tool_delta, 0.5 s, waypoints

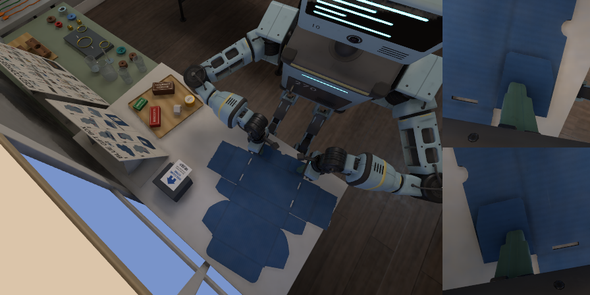R 170 896 367, 22 97 -12, -48 1 -88, 0. L 338 895 277, -23 96 12, 49 1 87, 0. Base. Camera 915, -1 92 40, 100 1 0

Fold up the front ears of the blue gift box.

R494499482500491500501 L494499483500491500501 B500500500
